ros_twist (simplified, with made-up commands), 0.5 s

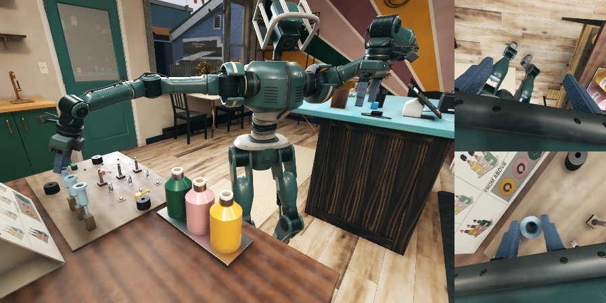R 217 -834 978, -3 -39 -92, -100 8 -1, 34. L 401 142 1194, 0 0 -100, 47 -88 0, 110. Base. Camera 984 -482 1307, -89 25 -38, 26 97 2

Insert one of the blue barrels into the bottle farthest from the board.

right_twist: {linear: {x: 0.000, y: 0.002, z: 0.124}, angular: {x: 0.00, y: 0.00, z: 0.02}}
right_gripper: {position: 0.000}
left_twist: {linear: {x: 0.000, y: 0.000, z: 0.000}, angular: {x: 0.00, y: 0.00, z: 0.00}}
left_gripper: {position: 0.110}
cmd_vel: {linear: {x: 0.000, y: 0.000}, angular: {z: 0.000}}
